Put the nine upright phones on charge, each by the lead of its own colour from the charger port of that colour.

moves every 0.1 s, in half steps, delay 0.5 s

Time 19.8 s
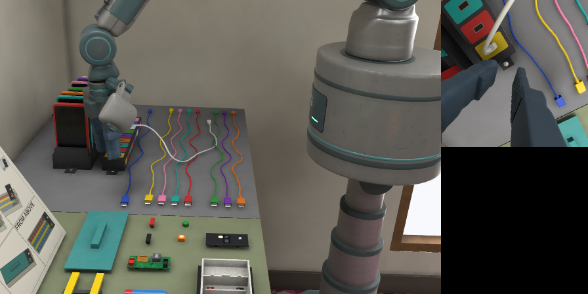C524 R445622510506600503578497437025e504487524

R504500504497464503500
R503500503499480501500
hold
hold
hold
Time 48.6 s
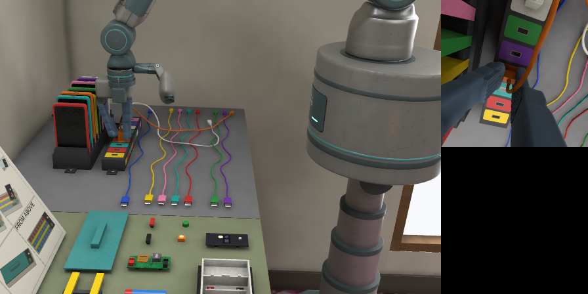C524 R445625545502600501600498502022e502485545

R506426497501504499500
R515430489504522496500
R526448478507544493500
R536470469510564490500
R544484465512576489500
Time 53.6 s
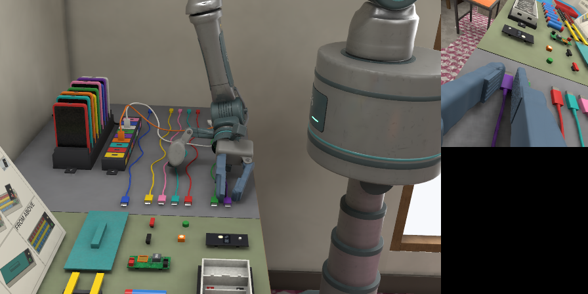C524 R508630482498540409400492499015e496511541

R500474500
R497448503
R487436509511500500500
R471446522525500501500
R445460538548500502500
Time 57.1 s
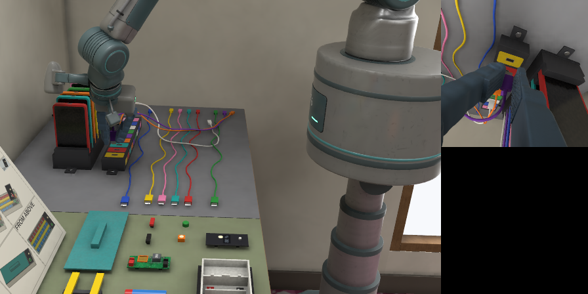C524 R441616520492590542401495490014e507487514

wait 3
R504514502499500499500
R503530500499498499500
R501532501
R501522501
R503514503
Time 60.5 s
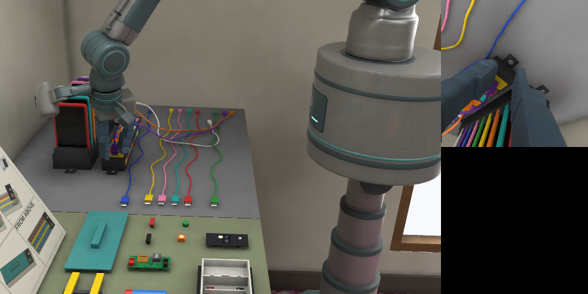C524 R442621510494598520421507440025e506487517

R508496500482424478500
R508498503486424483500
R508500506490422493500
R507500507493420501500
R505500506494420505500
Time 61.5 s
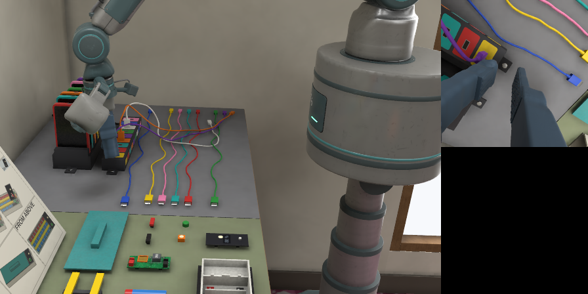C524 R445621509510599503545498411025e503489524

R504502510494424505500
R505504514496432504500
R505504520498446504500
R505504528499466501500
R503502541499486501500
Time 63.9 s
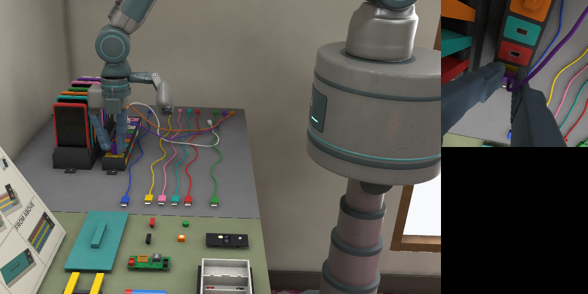C524 R445624522500600500600500502015e503485532

R503440500
R501412501
R508418506
R520434528
R535448552501500499500
R548460575
R552468585502500496500
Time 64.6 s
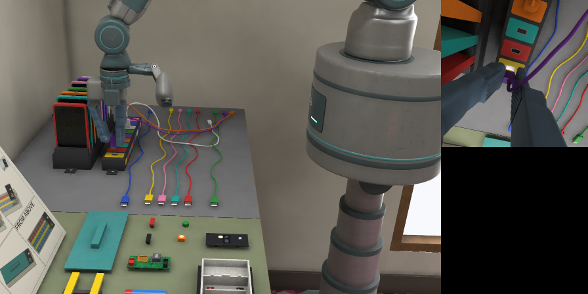C524 R445617522500600500600500502015e505481532

R532476587
R502482581503500497500
R465492563
R443500545
R435514530501500510500
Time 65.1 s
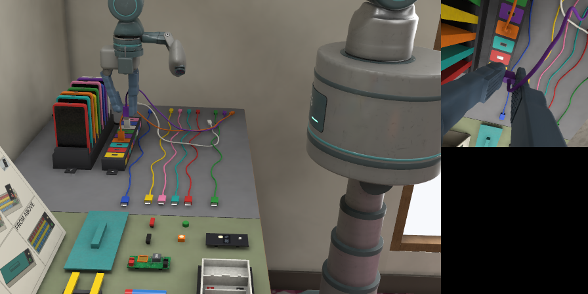C524 R454602536500600500600500502015e514464541

R443526521501500521500
R464544512500500535500
R483558502500500538500
R499568499501500527500
R503566497
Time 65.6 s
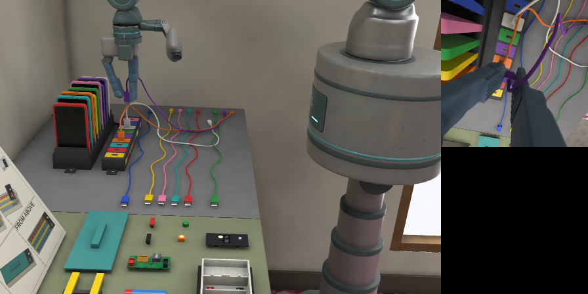C524 R446601550502600501600498502015e512466548

R511556498499500490500
R518540499499500476500
R525518501500500467500
R527504499501500469500
R518496499502500479500
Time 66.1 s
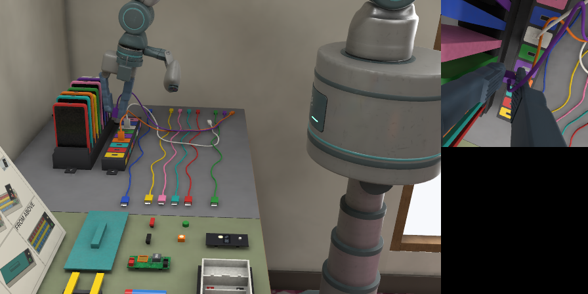C524 R440615553478598501598522502015e508472550

hold
hold
hold
hold
R504502499497500500500
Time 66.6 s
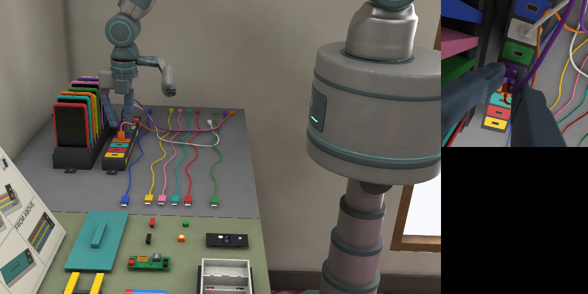C524 R444622552500600501600500502015e504482550

R504506499494500500500
R504510499494500500500
R503508500
R503508500
hold
hold
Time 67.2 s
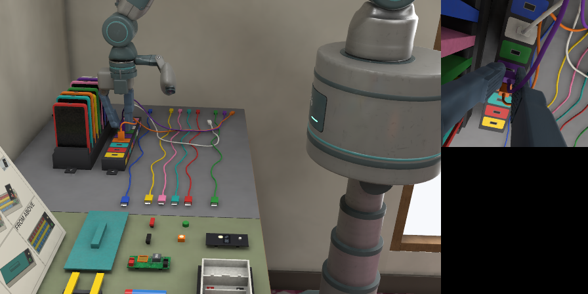C524 R445622552502600500600498502015e503484550

R503512500
R503522500
R503528500
R504532499
R504528499
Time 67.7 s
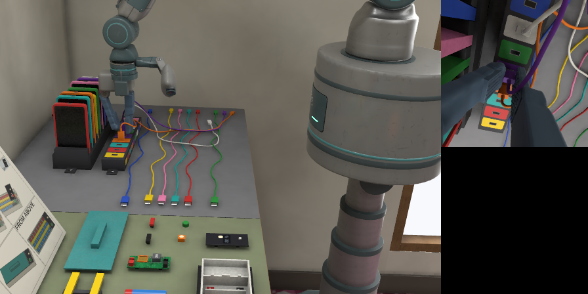C524 R445623552502600499600498502015e503484551

R504524499
R506514500
R506504500
R506502500
hold
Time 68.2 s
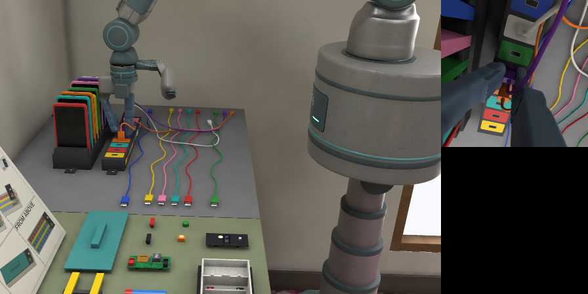C524 R444625552501600499600499502014e502486551

hold
R506500500500500500510
R506500500500500500507
hold
hold
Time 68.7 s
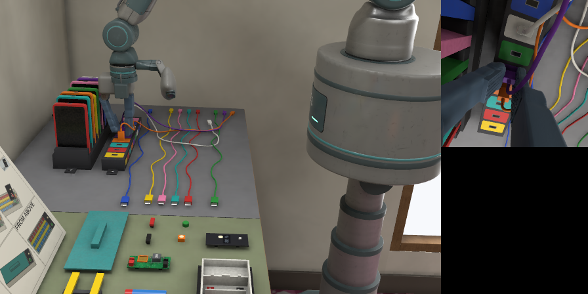C524 R444625552501600499600499502014e502486551

R503492500
R503478500
R503456500
R501436499
R506430495501508499500
R515436484504524496500
R525452474507544493500
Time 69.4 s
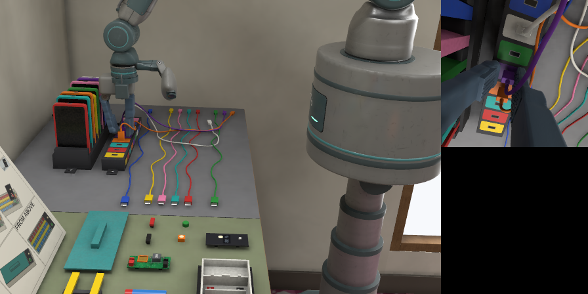C524 R445625552502600499600499502022e502485551

R531470466510562490500
R537486463513572488500
R538490459513576488500
R541492456513578488500
R542492458513578488500
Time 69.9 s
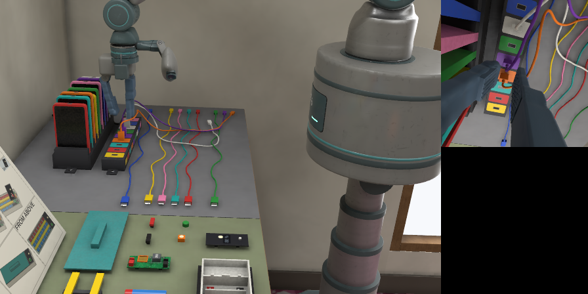C524 R446612551502600500600498495022e507475549

R542494458513576488500
R541494456512576489500
R541496456512578489500
R541496456513578488500
R545498452503576483500
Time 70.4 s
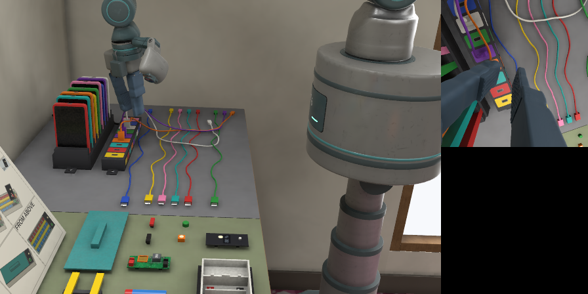C524 R456607540515599506573493432022e509472540

R549498444489570477500
R552500438475568474500
R552502435470568474500
R552502435465568475500
R552504432464566473500
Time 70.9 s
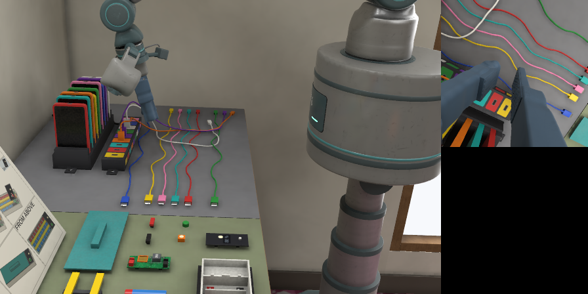C524 R465606530528596503519498402022e509472536

R549504432464566473500
R547504434466568472500
R545504436464568473500
R543508441464568473500
R542514442468562475500
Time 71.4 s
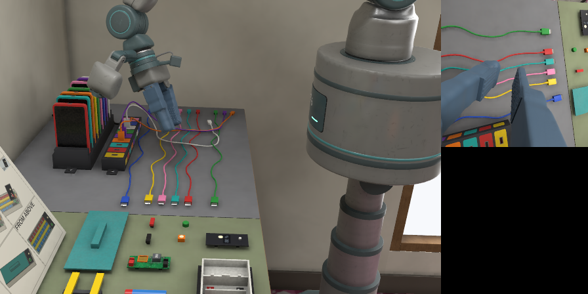C524 R478607515540585466457484411022e507474541

R540522443472552479500
R540534446479542484500
R538546450485532490500
R535548459489524491500
R529542467490518493500
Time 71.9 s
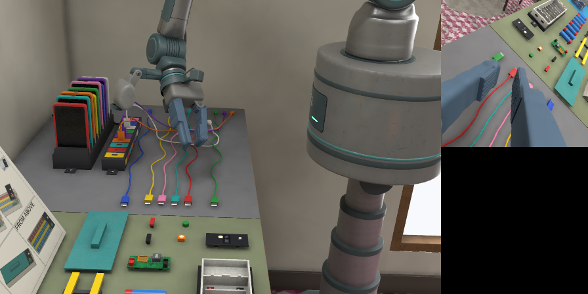C524 R490609498524559423412481457022e504480548

R519528479493512496500
hold
R501500499500502500500
hold
R503498500
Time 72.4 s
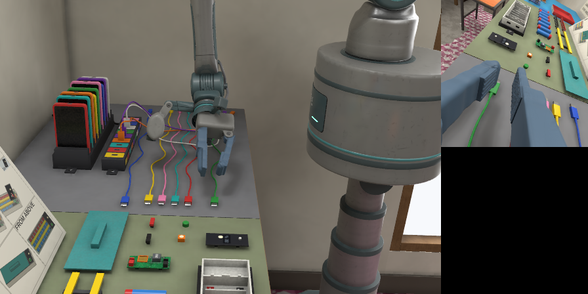C524 R500619484500543410401491495022e498499543

R503506500500502500500
R501520501500504500500
R500526500500506500500
R500522500
R503516500
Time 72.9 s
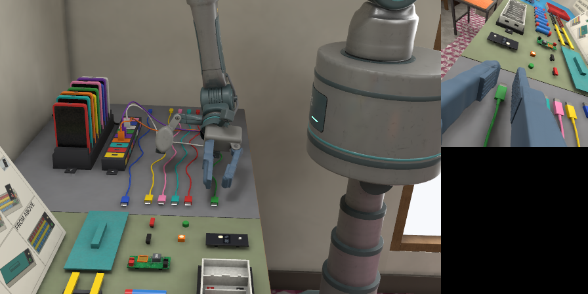C524 R501622482497541409400492500022e498502542

R501514501
R501512501
R501512501
R501508501
R503504500
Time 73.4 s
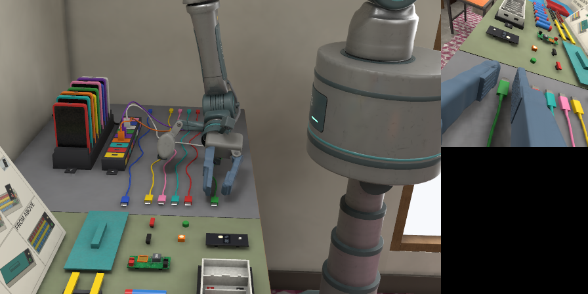C524 R501627482495541409400492502022e497506541

hold
hold
R503500500500500500490
R503500500500500500490
R503500500500500500490
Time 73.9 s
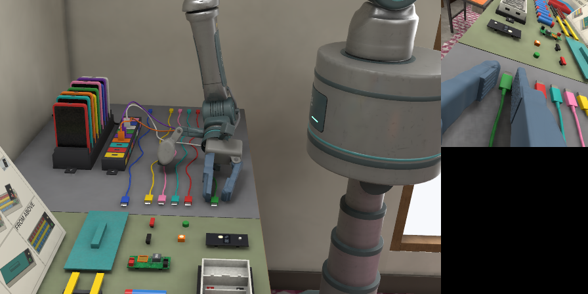C524 R501630482495541409400492503022e496510541

R503500500501500501484
hold
hold
hold
hold
hold
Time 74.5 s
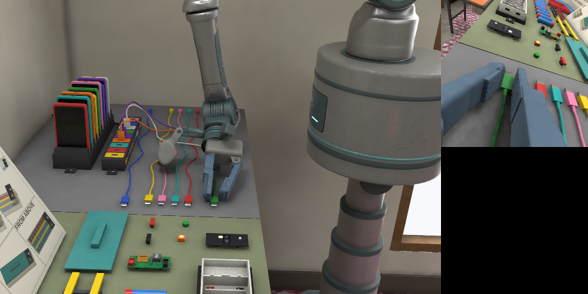C524 R501630482494540409400492503015e496510542

hold
R500474500
R499448501501500499500
R488438511511500500500
R477446522525500501500
R455460537547500500500
R439472549568498499500
R429476558579498500500
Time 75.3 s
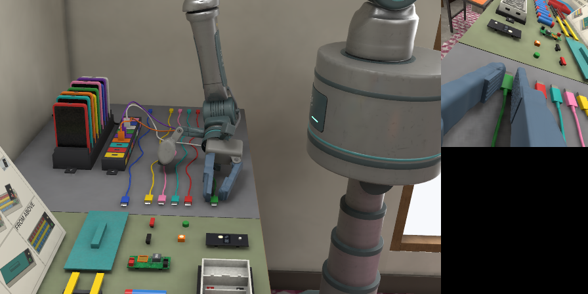C524 R501627482494541409400492503014e497505541

R426474561578500501500
R437478550562500502500
R455484537547500503500
R466488529537500501500
R471488527534500501500
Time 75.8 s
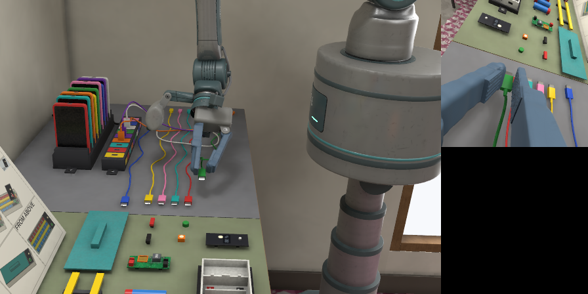C524 R492618489494566425400491500014e504481539

R468486527532500503500
R471490524530500502500
R474490522528500501500
R475492520528500501500
R475492523528500501500
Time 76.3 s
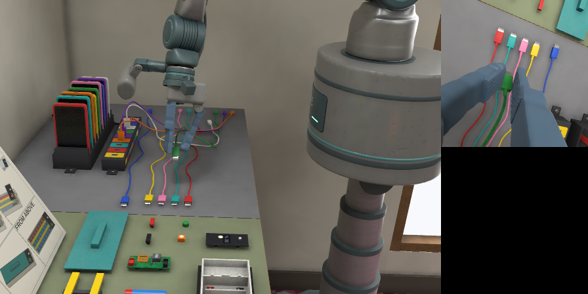C524 R478613500494594465400492495014e515464530

R475492523528500501500
R466492529534500501500
R452494537540500501500
R438498539540502501500
R431506537532502503500
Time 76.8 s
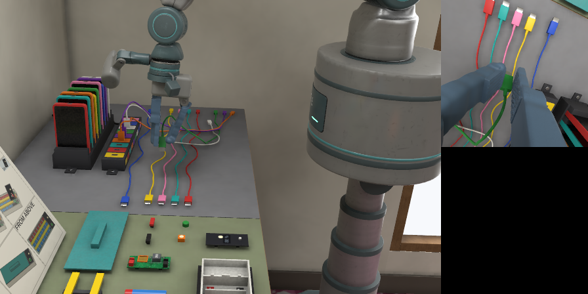C524 R470611506493599493401492493014e518463523

R432514533527500502500
R435522530523500501500
R441522525520500501500
R451520521516500502500
R468510513511498503500
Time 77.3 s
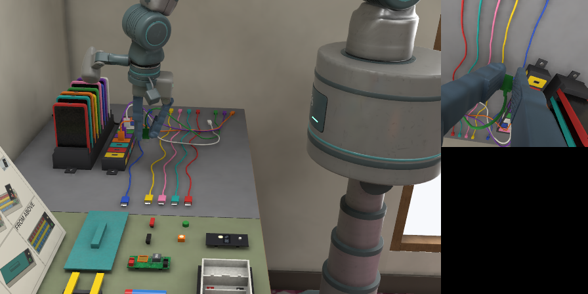C524 R460610513492598520401494491014e515468518

R488504508
hold
R504498502500500500500
hold
hold
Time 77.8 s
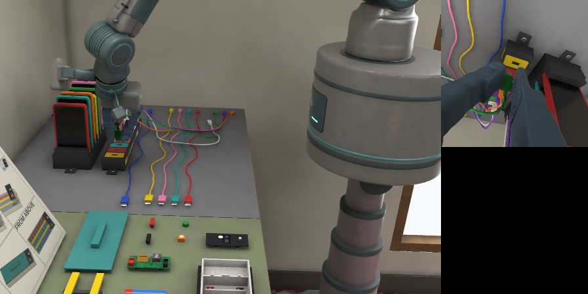C524 R443615519492592538401495490014e508484515

R501514501
R501530501500500497500
R501534501
R501524501
R503514503
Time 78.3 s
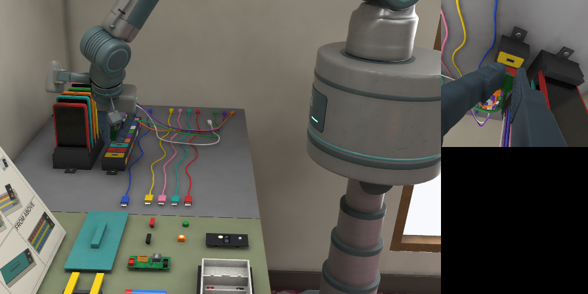C524 R441616520491591540401495489014e507486515

R503510503499500501500
R503510503496500501500
R501510504493500501500
R503512503492500500500
R503516506492500500500
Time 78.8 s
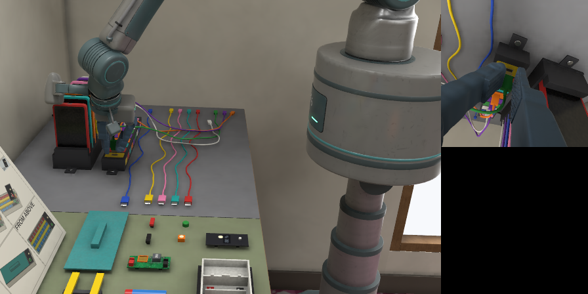C524 R441622520492591541401496490014e505492514

hold
hold
hold
hold
hold
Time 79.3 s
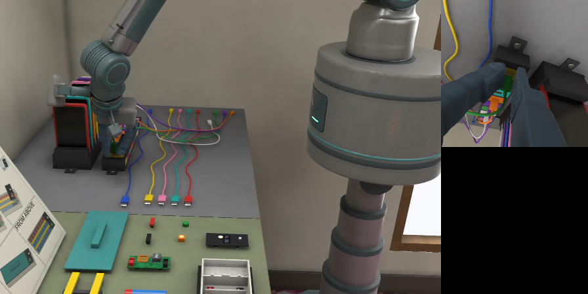C524 R441624520492592537401496489014e505492516

R504510504499500499511
hold
hold
hold
R503504503
R500500492
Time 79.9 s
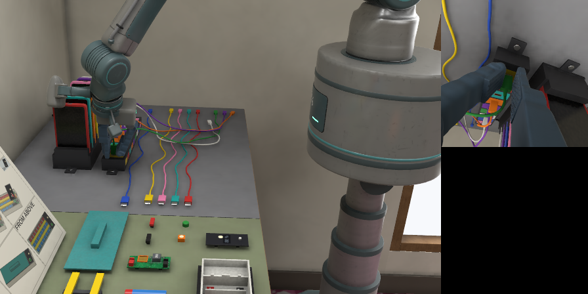C524 R441625520492593536401495489014e505492516

R499492476500498500500
R500484459496484496500
R504476455490466490500
R507480466486446485500
R508486479484434480500
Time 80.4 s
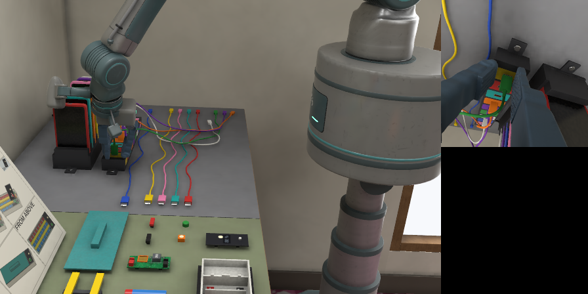C524 R441625520493593536401496489025e505492516

R506492489482428478500
R506494492481426477500
R507492496481424477500
R507492496481424477500
R509494497481426477500
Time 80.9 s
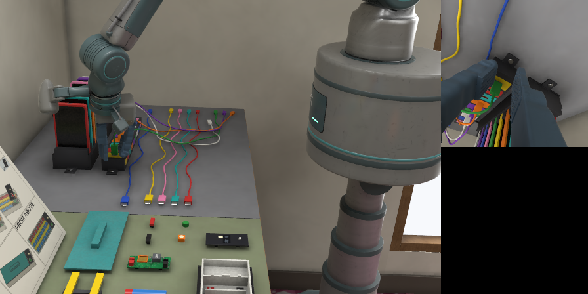C524 R441622511491596528408502462025e506489514

R510496499482426475500
R508496500484424477500
R510498502484424480500
R508500503488422490500
R505500506492420500500
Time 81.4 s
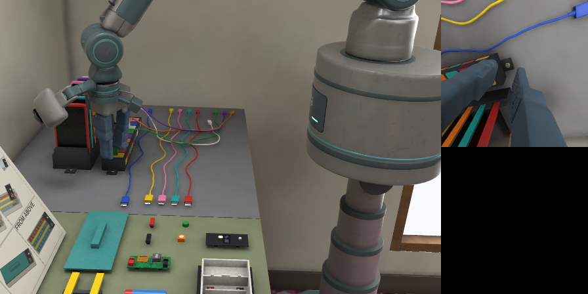C524 R443621508502600507458507410025e505487521

R507498507494420505500
R507500507496420504500
R505504509496420504500
R504506510494420505500
R504504510494422505500
